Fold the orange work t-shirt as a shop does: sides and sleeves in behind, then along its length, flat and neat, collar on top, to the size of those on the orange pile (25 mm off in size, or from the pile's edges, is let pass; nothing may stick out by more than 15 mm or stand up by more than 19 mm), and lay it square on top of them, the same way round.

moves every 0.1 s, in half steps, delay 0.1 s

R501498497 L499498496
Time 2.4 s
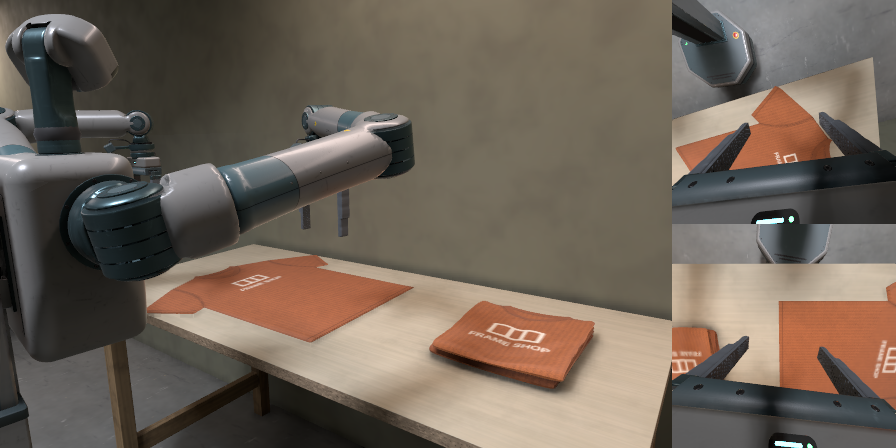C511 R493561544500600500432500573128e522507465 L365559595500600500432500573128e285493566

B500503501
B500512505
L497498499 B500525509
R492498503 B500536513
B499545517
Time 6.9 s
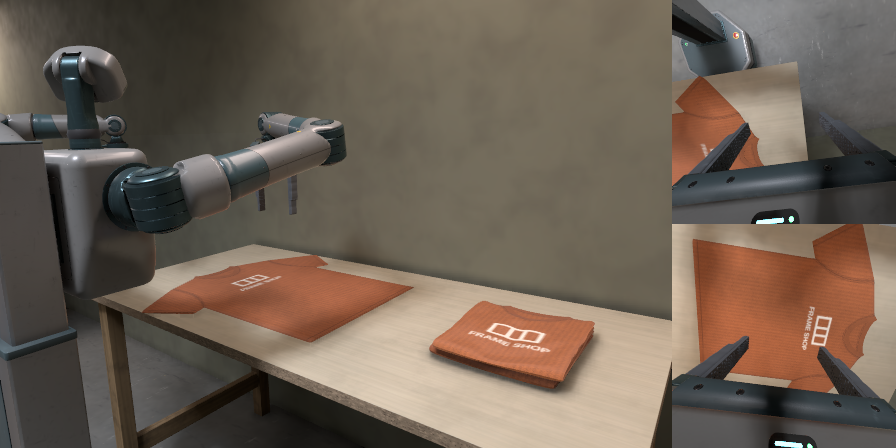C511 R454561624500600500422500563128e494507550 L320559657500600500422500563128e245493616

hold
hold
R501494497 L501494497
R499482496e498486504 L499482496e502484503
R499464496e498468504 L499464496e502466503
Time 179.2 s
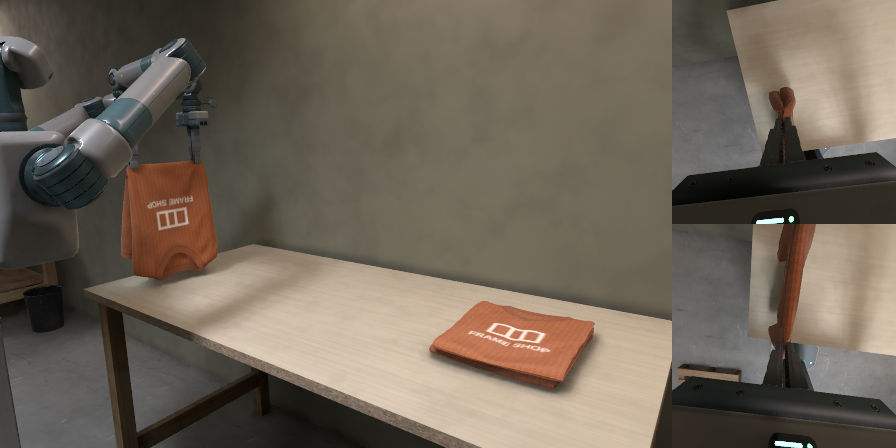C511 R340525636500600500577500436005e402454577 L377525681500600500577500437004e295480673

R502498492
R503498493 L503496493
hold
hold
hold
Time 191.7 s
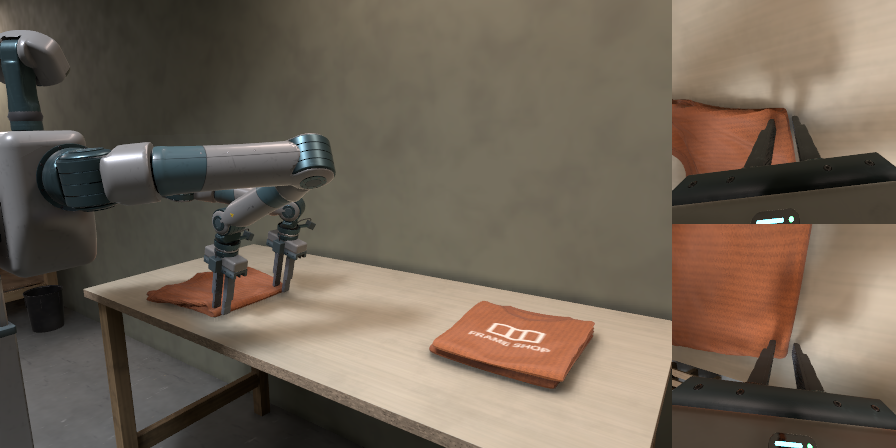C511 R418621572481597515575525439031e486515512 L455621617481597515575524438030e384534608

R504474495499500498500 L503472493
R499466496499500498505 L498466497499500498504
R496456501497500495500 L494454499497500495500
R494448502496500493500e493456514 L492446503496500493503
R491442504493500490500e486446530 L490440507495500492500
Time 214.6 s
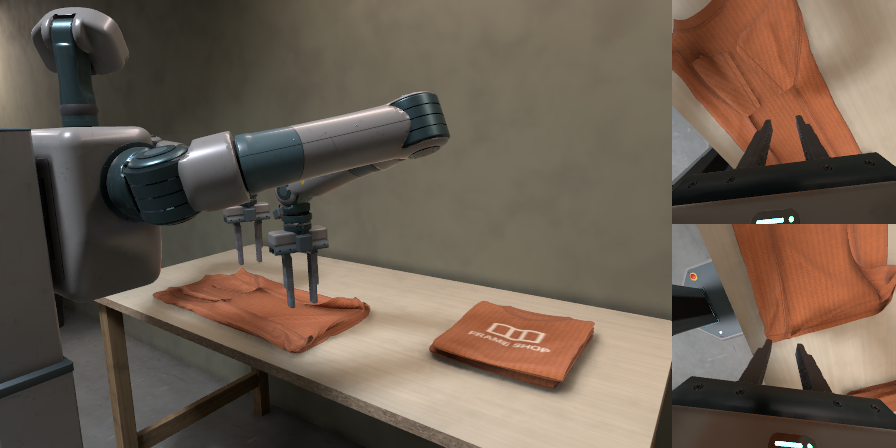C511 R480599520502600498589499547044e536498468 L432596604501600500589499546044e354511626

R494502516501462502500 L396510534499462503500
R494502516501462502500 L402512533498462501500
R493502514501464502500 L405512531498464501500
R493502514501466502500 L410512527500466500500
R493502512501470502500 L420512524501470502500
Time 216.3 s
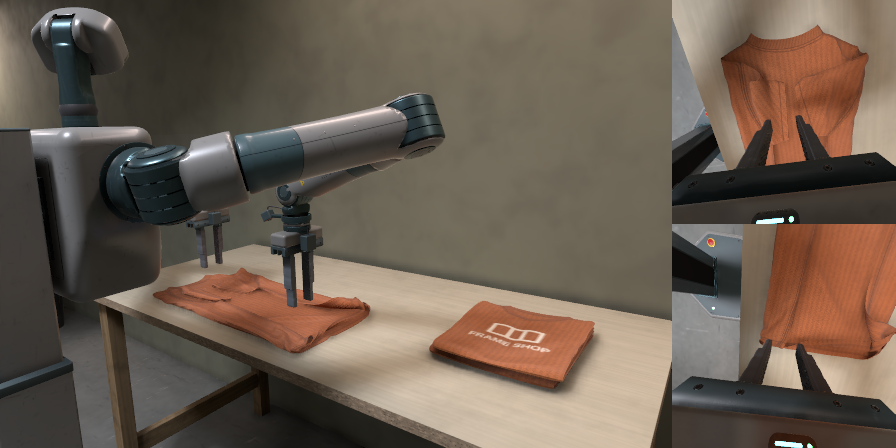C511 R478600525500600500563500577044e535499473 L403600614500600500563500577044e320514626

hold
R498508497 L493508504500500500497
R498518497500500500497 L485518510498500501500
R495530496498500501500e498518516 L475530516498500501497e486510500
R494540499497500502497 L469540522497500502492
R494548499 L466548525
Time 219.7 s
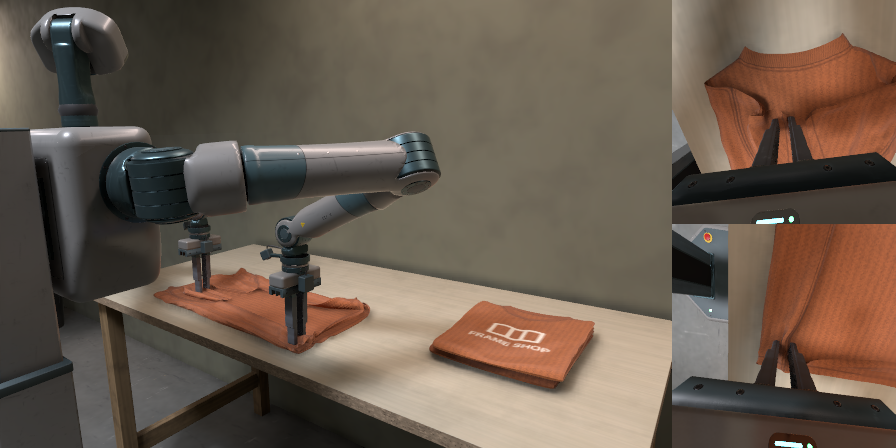C511 R475624523498600497563503577014e535516479 L391624621498600497564503577013e313525624

R496500493500500500493 L496500493500500500493
R495500492500500500493 L495500492500500500493e503498501
R493502490 L493502490e503498501
R493500490 L493502490e503498501
hold
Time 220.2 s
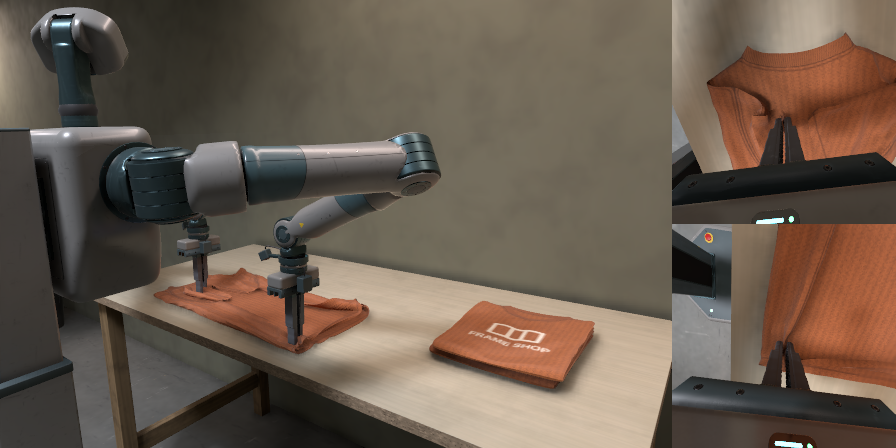C511 R474624522498600497563503577007e535517479 L391624620498600497564503577004e313524624

hold
hold
hold
R499496498502500499500 L498494497502500499500
R500492500503500498500 L499488498503500498500
R503486501505500497500 L500480500505500497500
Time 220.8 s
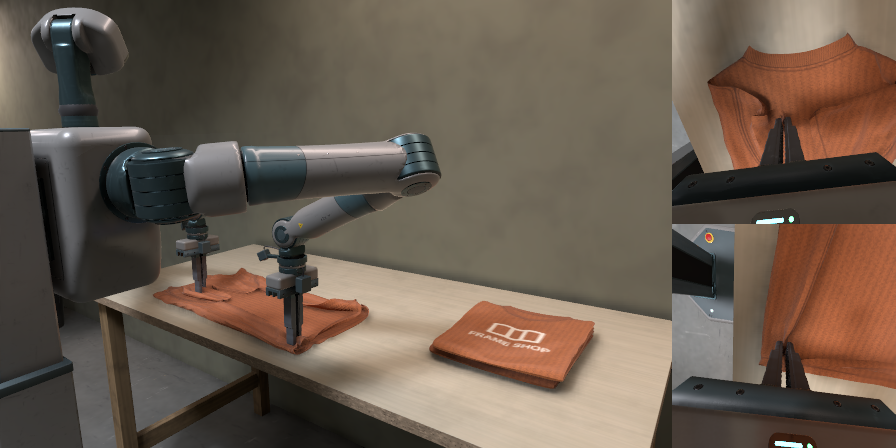C511 R473623522498600498563503577007e535516479 L390623620499600498564502577004e312524624

R505480504504500495500 L504474502
R509480506 L509472506503500498495
R510480508 L514472510
R511484510e500480500 L519476514
R515486512 L523480516
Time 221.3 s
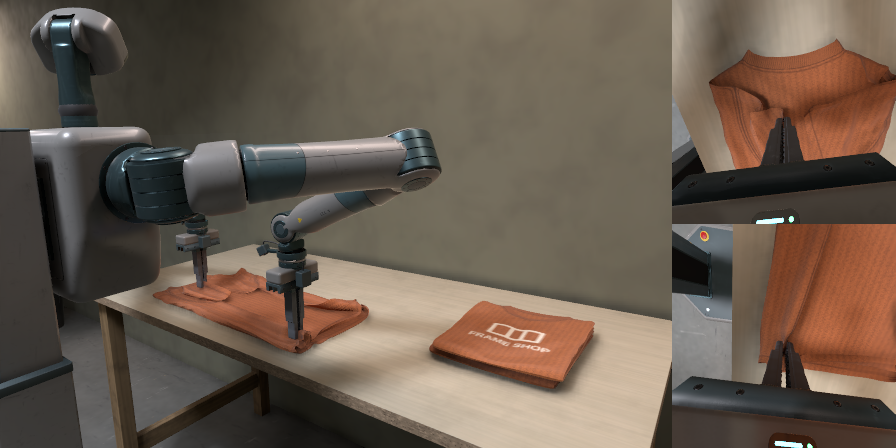C511 R475620523500600500563500577007e535513478 L392618622500600500564500577002e312522624

R515490512 L523484516
R513494508 L519490514
R508496505 L513494508
L505496504
hold
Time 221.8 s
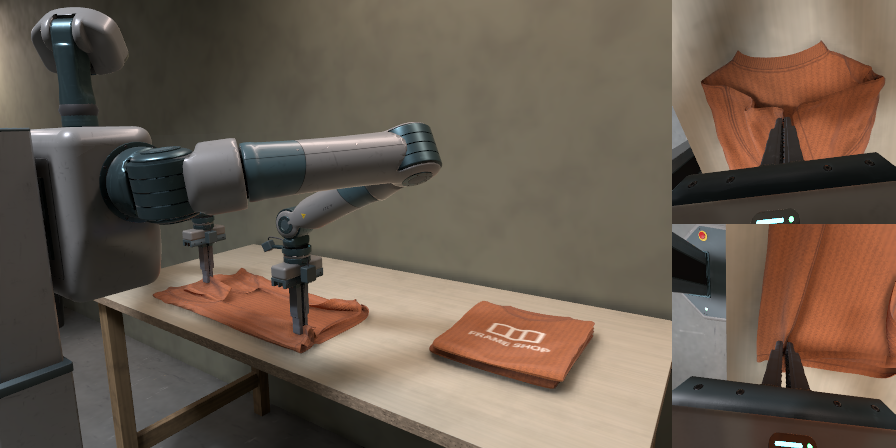C511 R477618526500600500563500577007e535511478 L396616625500600500564500577002e315521625

hold
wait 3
R492508491
R486518485498500504500
R481526481496500505500
R481528481494500506500
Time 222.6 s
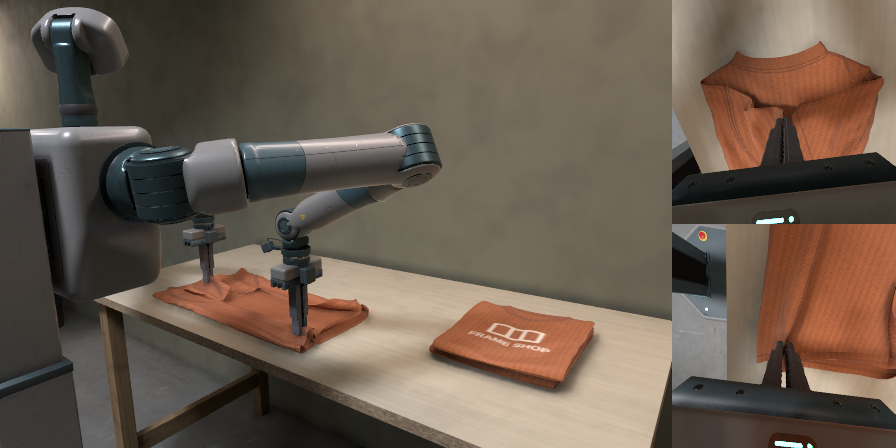C511 R476620524499600499563501577007e535514478 L396616625500600500564500577002e315521625

R486522485
R492516491497500502507
R501510497
R503506501498500501513
R505502504
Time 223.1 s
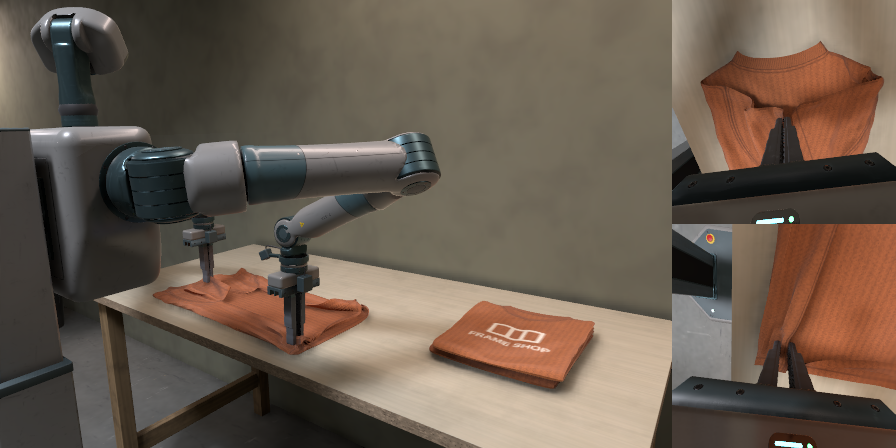C511 R474624523497600496563505577020e535516479 L396616625500600500564500577002e315521625

R506502506500500500506
R507502507
R507500507500500500506
R507500507
R507500507500500500507
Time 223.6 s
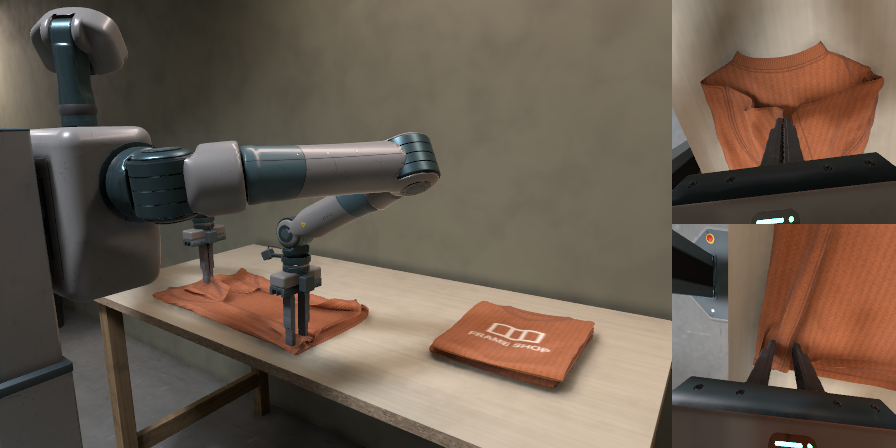C511 R475624524497600496563505577032e535516480 L396616625500600500564500577002e315521625

R506500506
R506502506
hold
hold
hold
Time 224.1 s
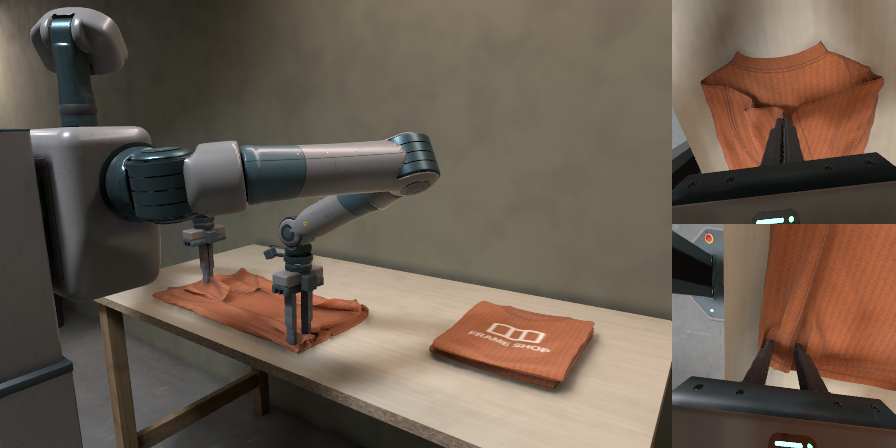C511 R476624525497600496563505577038e535516480 L396616625500600500564500577002e315521625

R502500499
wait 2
R502500499506500494500e501496502
R502498499512500490500e499496503
R502498499514500489500
R500496500514500489496
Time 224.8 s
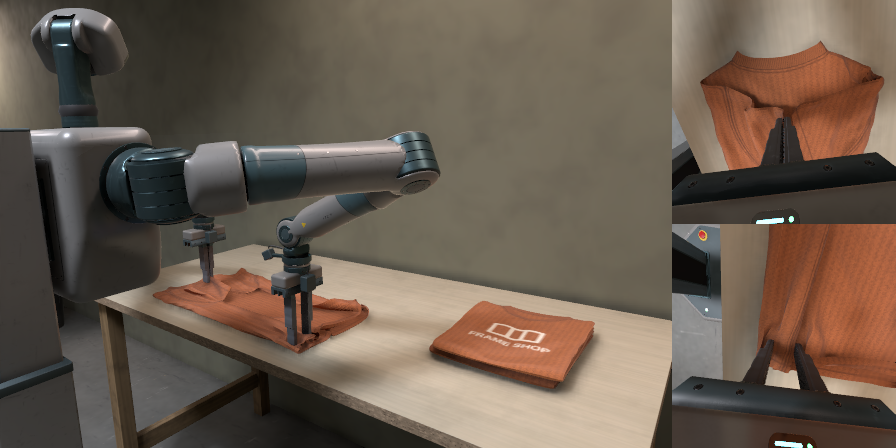C511 R477624525500600500563500577038e535516480 L396616625500600500564500577002e315521625

R499498498
R497498495505500497496
R497498495
R496498493500500500495
R496498493
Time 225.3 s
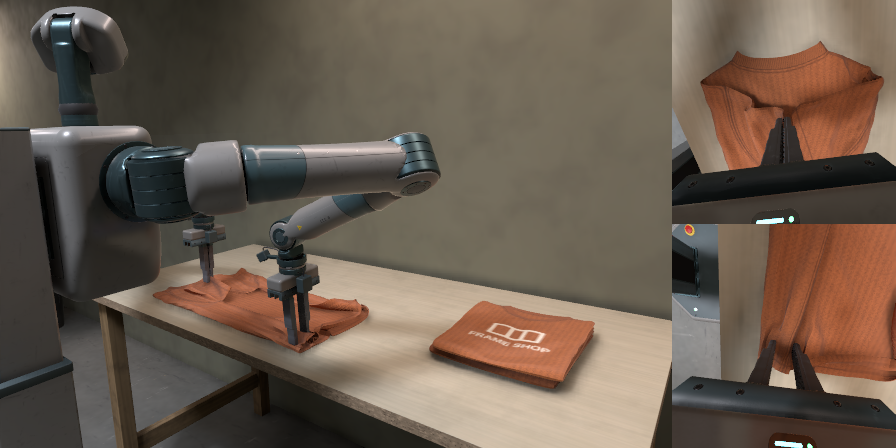C511 R476624525504600505563494577025e535516480 L396616625500600500564500577002e315521625

R496498493500500500496
R496498493
R496498493500500500496
R496498493
R496500493500500500496
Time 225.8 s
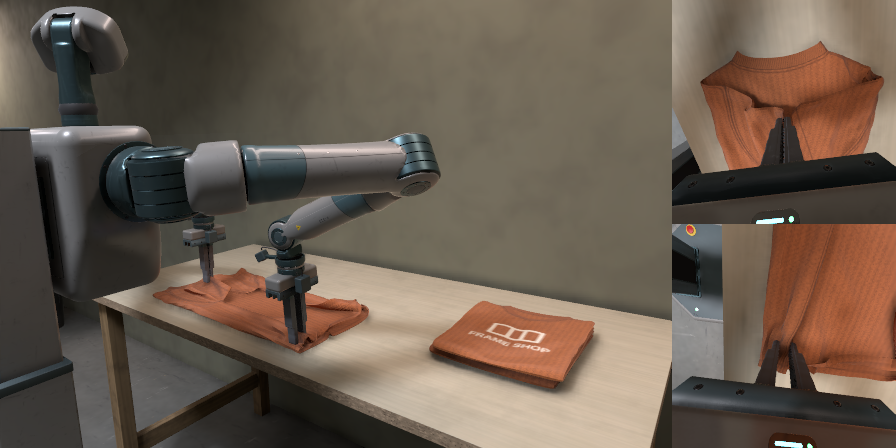C511 R475623524504600504563494577018e535517480 L396616625500600500564500577002e315521625

R496500493
R496500493500500500493
R495500492500500500493
R493500490
R493500490
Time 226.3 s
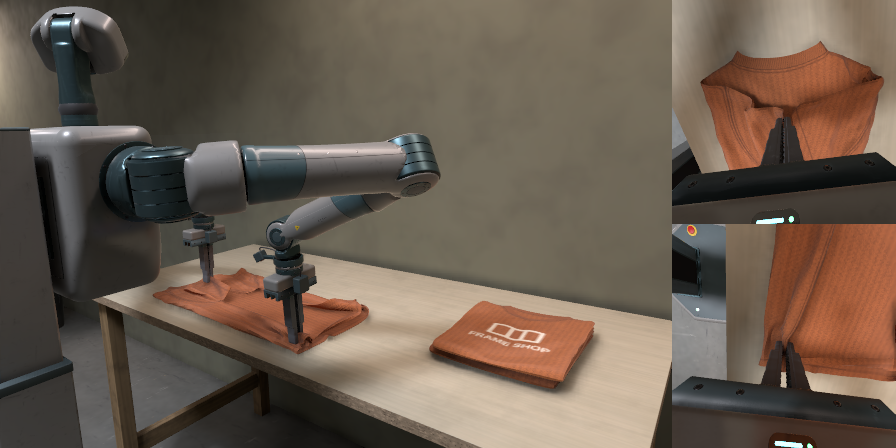C511 R474623523504600505563494577008e535517480 L396616625500600500564500577002e315521625

hold
R499494496498500501500
R503488501496500505500
R509480506496500505500
R513474513496500505500
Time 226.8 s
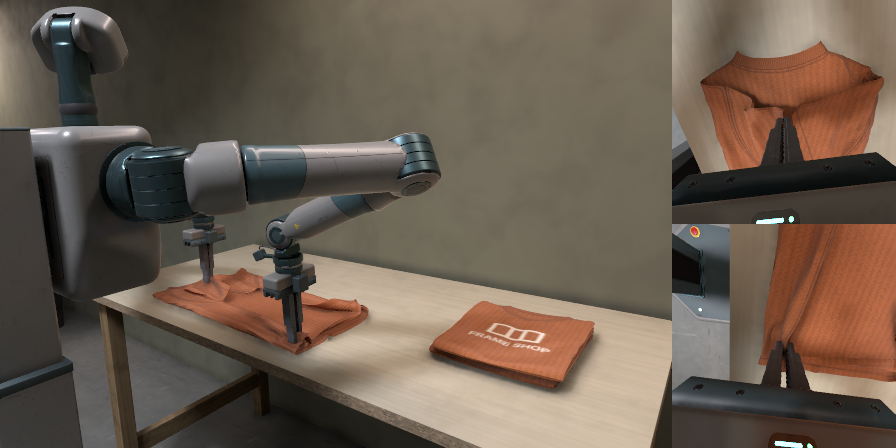C511 R474622523502600503563496577007e535516479 L396616625500600500564500577002e315521625

R517474515495500503500
R518478517495500503500e498468501
R514486510e498478501
R508492505
hold
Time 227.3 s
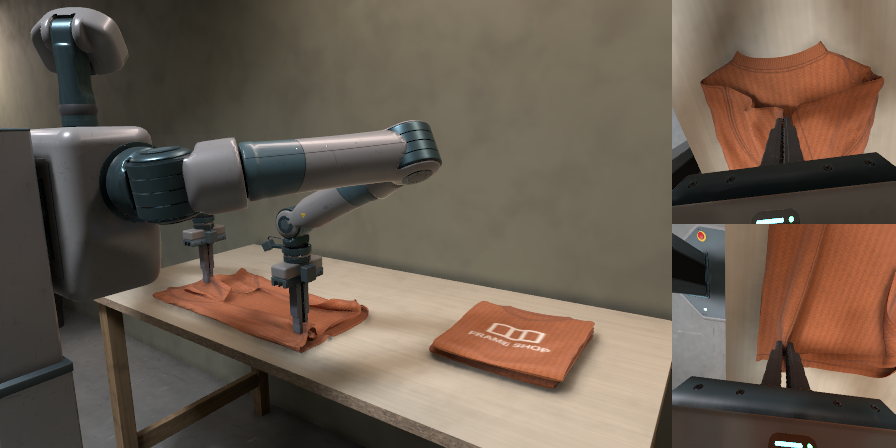C511 R477618526500600500563500577007e535511478 L396616625500600500564500577002e315521625

hold
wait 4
R501496502 L506496501
R504492502 L510494505
R506486506 L517492511
R508484505 L521490515
